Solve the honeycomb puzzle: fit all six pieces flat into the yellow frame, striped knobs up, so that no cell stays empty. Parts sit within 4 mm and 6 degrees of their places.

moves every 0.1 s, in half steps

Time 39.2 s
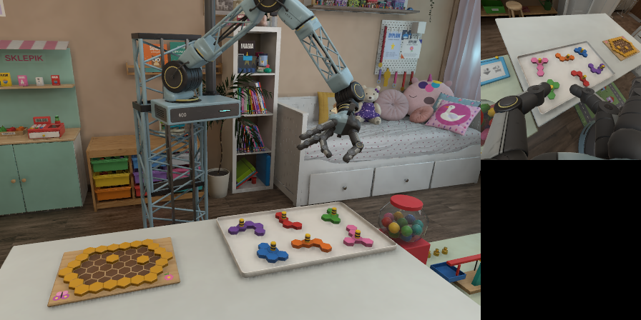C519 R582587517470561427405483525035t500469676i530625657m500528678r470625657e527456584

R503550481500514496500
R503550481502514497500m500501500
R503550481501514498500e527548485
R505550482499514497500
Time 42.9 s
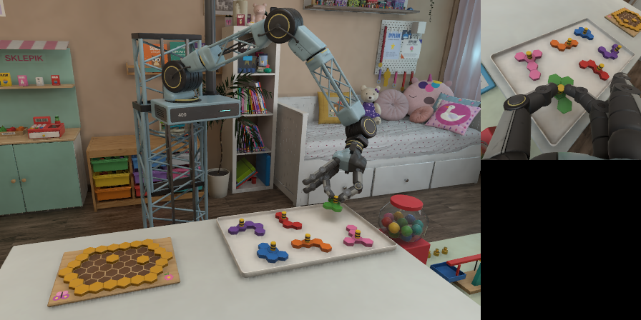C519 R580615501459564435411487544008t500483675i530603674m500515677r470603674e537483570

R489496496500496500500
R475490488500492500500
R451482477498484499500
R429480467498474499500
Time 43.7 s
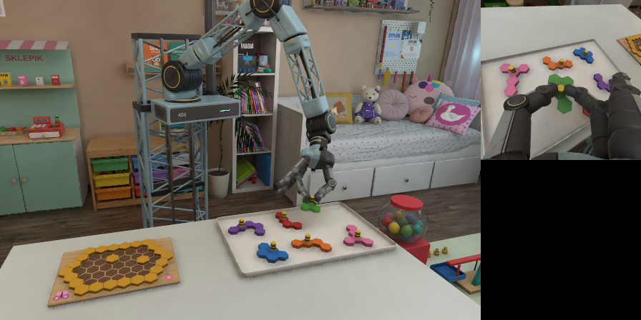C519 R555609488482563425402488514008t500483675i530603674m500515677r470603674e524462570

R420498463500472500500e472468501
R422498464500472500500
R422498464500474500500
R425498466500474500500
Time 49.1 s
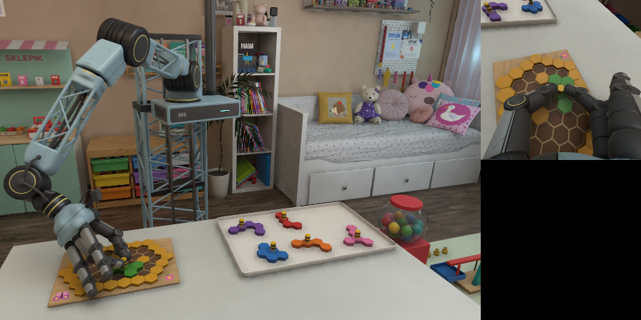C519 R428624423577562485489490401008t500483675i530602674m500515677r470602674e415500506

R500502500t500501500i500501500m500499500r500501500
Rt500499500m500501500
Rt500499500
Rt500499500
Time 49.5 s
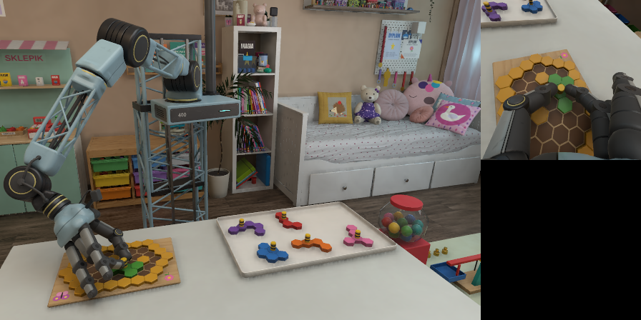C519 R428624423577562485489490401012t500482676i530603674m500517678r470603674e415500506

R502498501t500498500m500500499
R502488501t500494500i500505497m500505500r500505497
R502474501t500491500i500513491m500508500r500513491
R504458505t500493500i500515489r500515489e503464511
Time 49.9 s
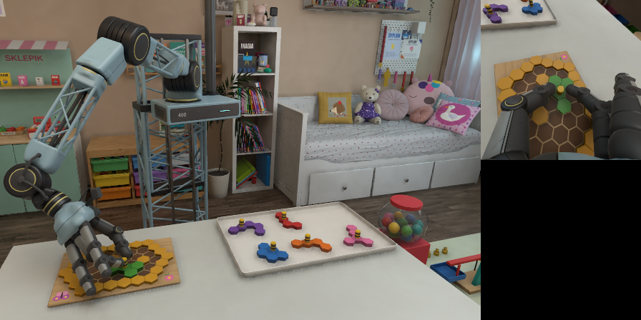C519 R428622424577562485489490401020t500477676i530608670m500521677r470608670e416498506

R511448509499498502500t500496500i500509493m500504500r500509493e507454513
R528446520499494502500i500506495r500506495
R546452532500488500500i500512490r500512490
R567470548500482500500
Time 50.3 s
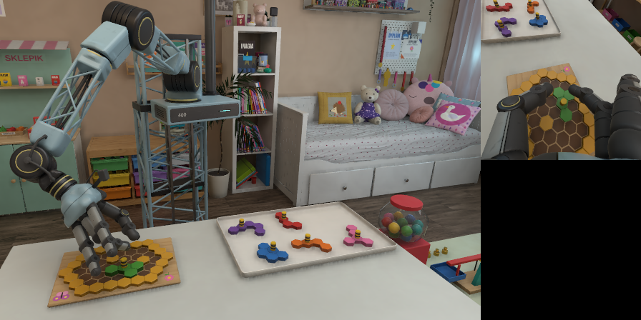C519 R434611428577563488493489401028t500473676i530614666m500525678r470614666e420487509

R580484558499480502500
R589494566501478503500i500505496
R593498567501476503500r500502498e551466512
R593500567501476503500e548468513
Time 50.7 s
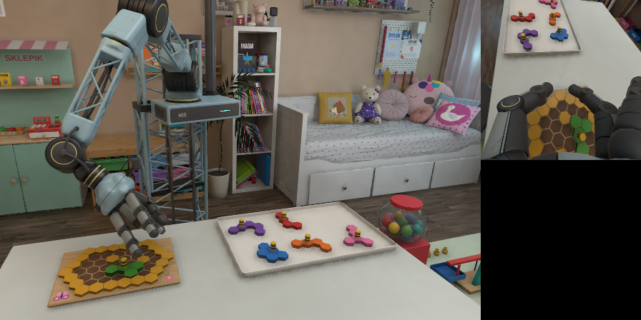C519 R452609442577564499508489401028t500473676i530624658m500525678r470624658e430478512

R593500567499476502500e551470512
R595500568499476502500r500503498e555474512
R595504568501476503500e555478512
R593510567501476503500r500502498
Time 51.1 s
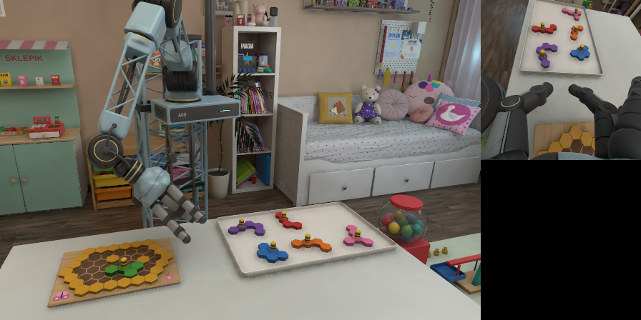C519 R471610457575565511525488404028t500473676i530624657m500525678r470624658e441472515

R591518567499478502500
R581524556499480502500
R565524548500484500500
R546520532500488500500
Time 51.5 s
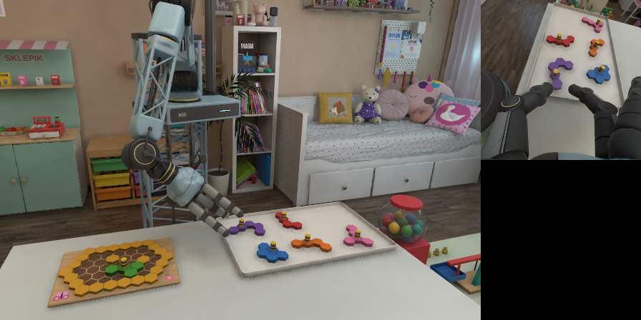C519 R488614469572566521538488408028t500473676i530624657m500525678r470625657e452471517

R528514520500492500500
R513506510
hold
R498500499
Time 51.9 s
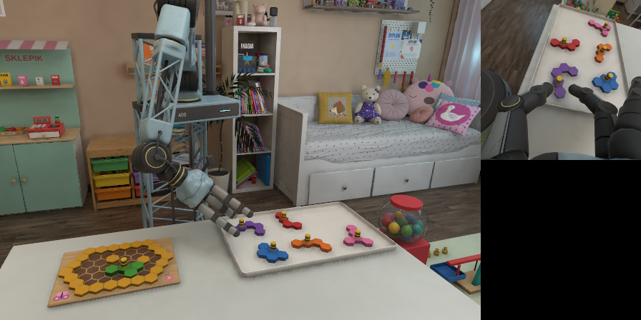C519 R492616472571566524542488410028t500473676i530624657m500525678r470625657e454472516

hold
hold
hold
R507502504t500502500m500498500
R517504507t500503499i500499501m500496499r500499501e502498501
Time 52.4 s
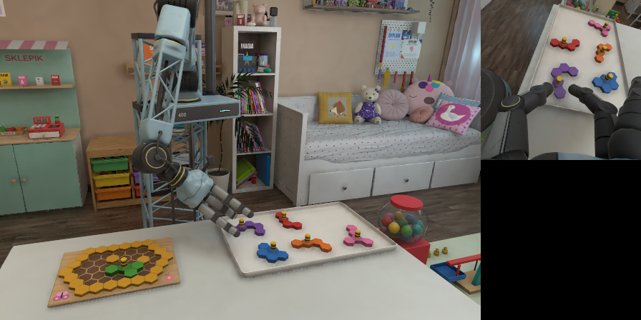C519 R492616473571566524542488410027t500474676i530624657m500524678r470625657e454472516

R530512512t500501500i500500499m500500501r500499500e508500502
R535520515t500501500m500499500e514508499
R535530515t500505499i500497502m500493498r500497503e516516495
R527532513t500501500i500501499m500499500r500501499e514518492
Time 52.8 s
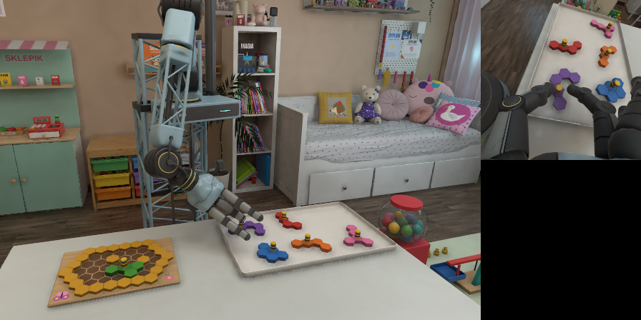C519 R499621476571566524542488410020t500476675i530623658m500520677r470624658e457474516

R514528508t500503501m500497501e507518492
R503520502t500503501m500498502
R500510500t500504501
R500502500t500505500m500495500
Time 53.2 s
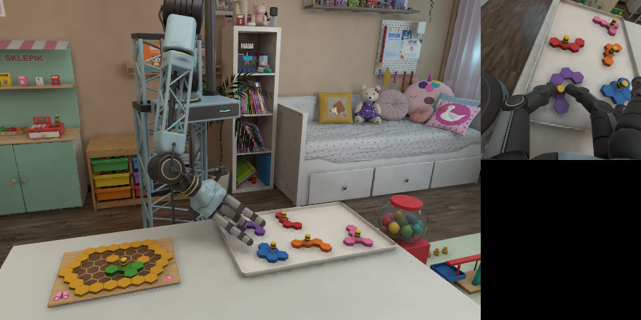C519 R501625476571566524542488410015t500479676i530624657m500518679r470619662e458477515

Rt500506500i500501500m500495500
Rt500505498i500499501m500492497r500505496
Rt500509496i500495505m500485494r500501499
Rt500512494i500493506m500480490r500497503
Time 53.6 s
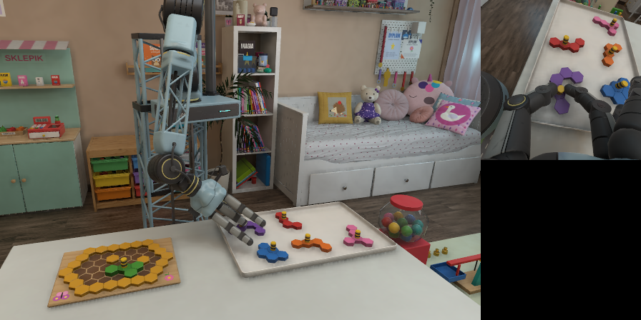C519 R501625476571566524541488410009t500482676i530622659m500515678r470619662e458477515

R500494500t500511495i500492506m500482492r500493506
R500484500t500512496i500492506m500481492r500492506
R500468500t500513495i500492506m500479491r500493505
R500458500i500492505r500495503
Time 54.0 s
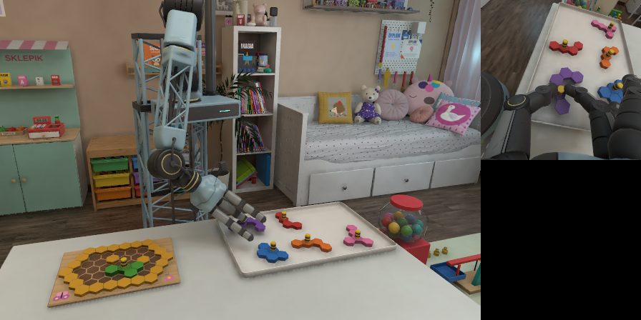C519 R501620476571566524541488410009t500483675i530613667m500515678r470608670e458475516

R500456500i500492505
R500464500i500492505r500501499
R500480500i500492505
Ri500492505
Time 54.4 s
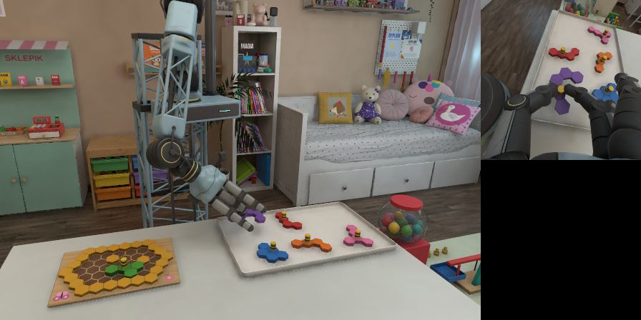C519 R500614476571566523541488410009t500483675i530603673m500515678r470603673e458469519

hold
hold
R497494498500506500500
R490488494500514500500
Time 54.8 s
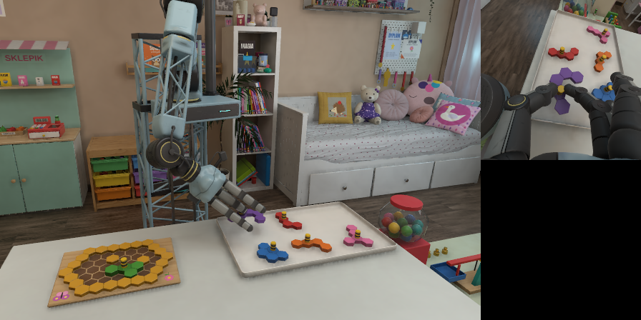C519 R500614476572566522539488409009t500483675i530599675m500515678r470603673e458469519

R477480487500524500500
R469476481500536500500
R461476476500548500500e459458521
R454480472500558500500
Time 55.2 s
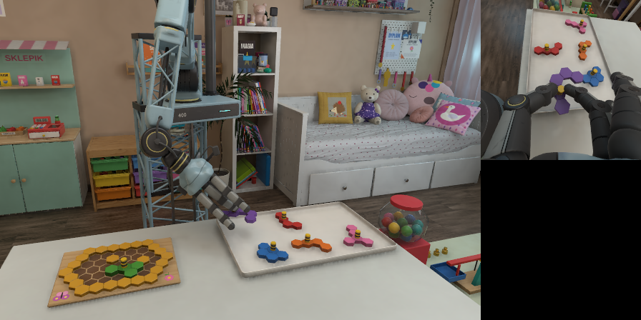C519 R493609471575566500511488401009t500483675i530599675m500515678r470603673e452462523

R449486472500562500500
R452492471498562499500
R453496469498562499500
R454500468500562500500
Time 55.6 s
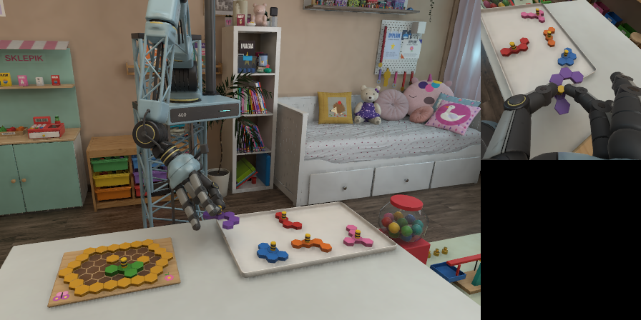C519 R483608464568566468466489407009t500483675i530599675m500515678r470603673e446455527

R456500469500560500500
R457500470500560500500
R457500470497560501500e537490511
R458500468497560501500e553494511
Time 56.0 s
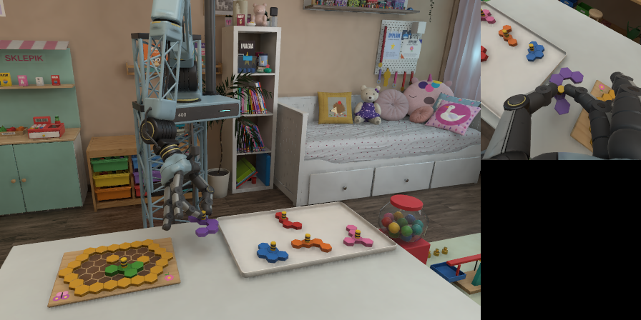C519 R473608457548566442430489429008t500483675i530599675m500515678r470603673e448452530

R463500468499560502500e561498513
R461500467499560502500e567500514
R461498467499560502500e577504513
R464498466497560501500e585508515
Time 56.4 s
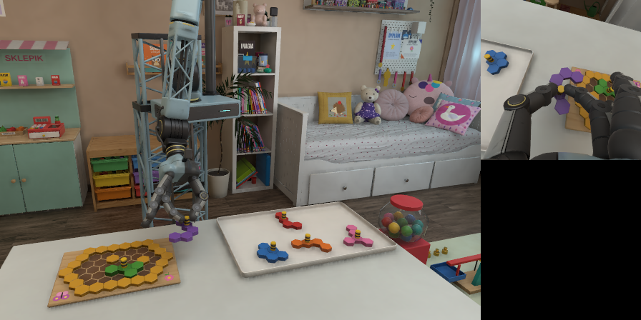C519 R464608450520566428407489465008t500483675i530599675m500515678r470603673e460452532

R463498464497560501500e592514516
R464500462499560502500e598522518
R466498463499558502500e604526519
R468498464499554502500e610536520
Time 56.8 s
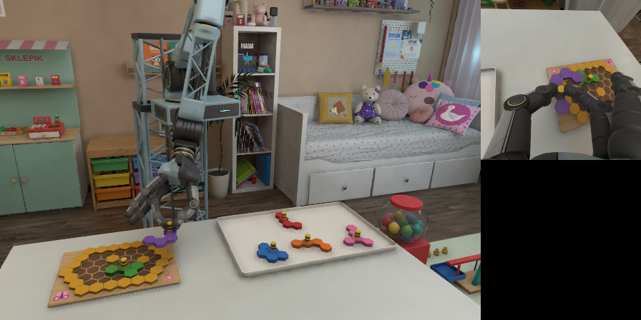C519 R455608442489566426401489506008t500483675i530599675m500515678r470603673e477455535

R468498466498552503500e617546524
R474500469498548503500e616556525
R479498472499542502500e617562528
R479498472499538502500
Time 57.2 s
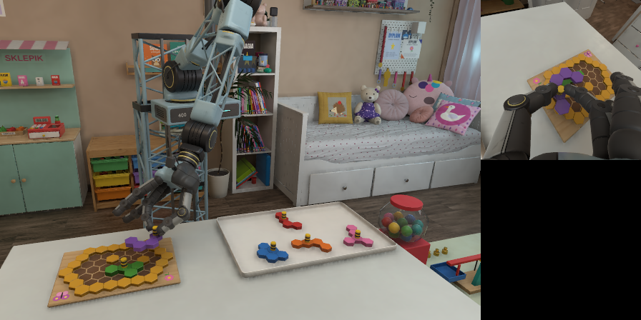C519 R448608437466567434408489537008t500483675i530599675m500515678r470603673e498465540

R483498477498532503500
R490498481498524503500
R492498486499518502500
R492498486499516502500
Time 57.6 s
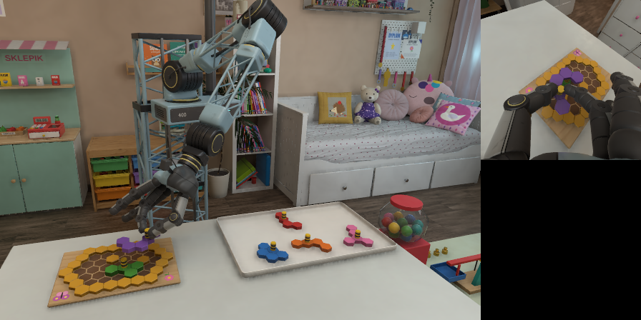C519 R445608433455566441416489553008t500483675i530599675m500515678r470603673e518481545

R492500486499516502500
R493498487499514502500
R491498488499514502500
R489498487499516502500
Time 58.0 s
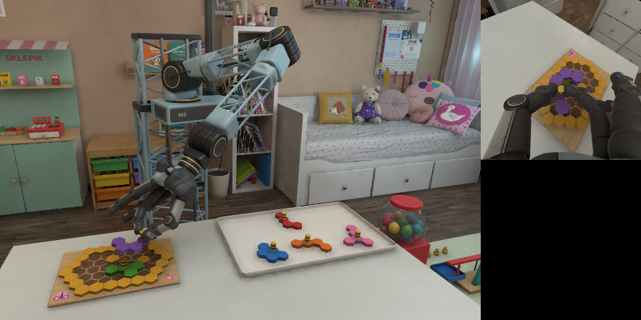C519 R443608431448566446422489562008t500483675i530599675m500515678r470603673e533502551

R488500484499522502500e541626516
R484500480499526502500e523620504
R478500478499530502500e504608489
R478500478499530502500e494596483
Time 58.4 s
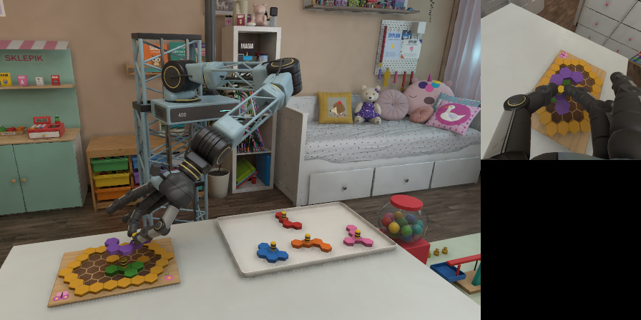C519 R439608427438566457436489576008t500483675i530599675m500515678r470603673e538526552

R472500473499538502500
R462502465500548500500
R457502458500554500500
R456504460500554500500
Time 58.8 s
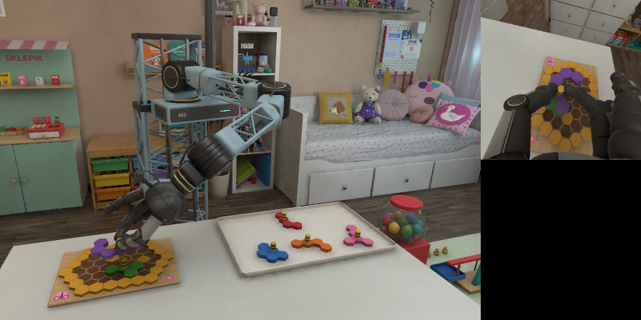C519 R431608420426565481466489593008t500483675i530599675m500515678r470603673e529545541

R459512463500550500500
R466524467500542500500
R472534476498530499500
R483542486498518499500
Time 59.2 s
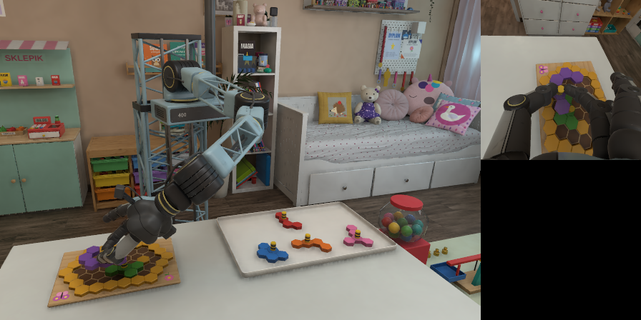C519 R425613415424565502494489599008t500483675i530599675m500515678r470603673e509552525

R491540495500508500500
R497530496
R498518499499500497500
R500508500
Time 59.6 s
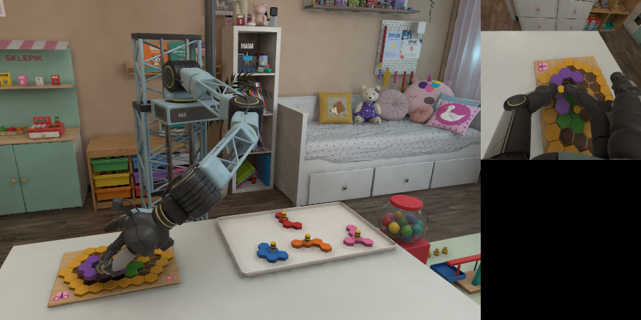C519 R424619414424565504496489599008t500483675i530599675m500515678r470603673e504555522

hold
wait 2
R500500500
R500502500
R497504501
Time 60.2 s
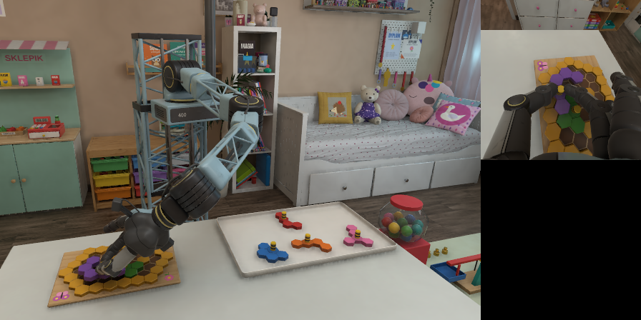C519 R424620414424565504496489599008t500483675i530599675m500515678r470603673e504555522

R496504500
R496504500
R498504499
R498506499
